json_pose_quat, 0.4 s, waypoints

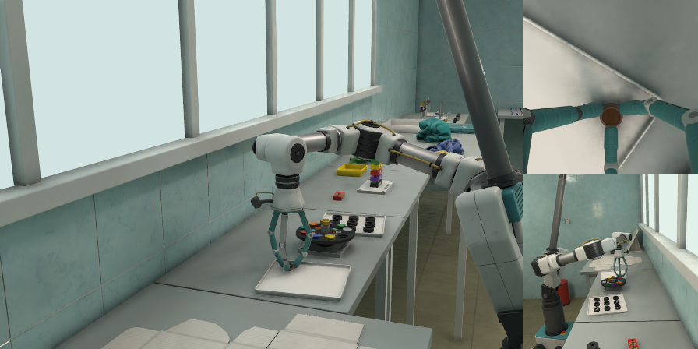R 562 114 838, 0 0 -100, 27 -96 0, 20, tips 0 -16 199, 15 9 199, -14 8 199. Base. Camera -80 1295 1361, 51 -84 -21, -86 -51 -2
{"arm": {"position": [0.562, 0.114, 0.838], "rotation": [0.001, 0.991, 0.137, 0.000], "gripper": 0.020, "thumb": [0.000, -0.016, 0.199], "index": [0.015, 0.009, 0.199], "middle": [-0.014, 0.008, 0.199]}, "base": [0.000, 0.000, 0.000]}

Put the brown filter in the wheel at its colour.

{"arm": {"position": [0.556, 0.098, 0.855], "rotation": [0.000, 0.990, 0.142, 0.000], "gripper": 0.005, "thumb": [0.000, 0.000, 0.194], "index": [-0.005, -0.003, 0.191], "middle": [0.006, -0.004, 0.191]}}
